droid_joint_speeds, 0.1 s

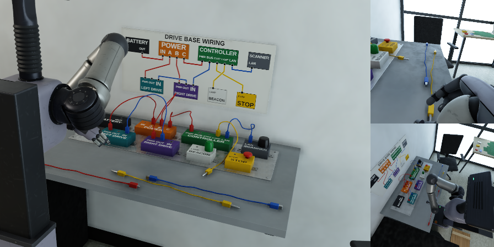R joints 121 -2 54 136 105 94 69, 292 -92 114, 60 -27 -75, -40 -91 1, 16, tips 13 20 104, 13 59 105, 5 37 62, -8 34 55. Torso joints 771. Base. Camera -854 -758 735, 88 28 -38, 33 -94 5

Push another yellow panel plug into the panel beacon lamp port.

[0.39, 1.36, -0.76, -0.04, -0.43, -0.25, -1.52, 0.81, 0.000, 0.000, 0.000, 0.000, 0.000, 0.000, 0.000, 0.000, 0.000, 0.000, 0.000, 0.000, 0.000, 0.000, 0.000, 0.00]
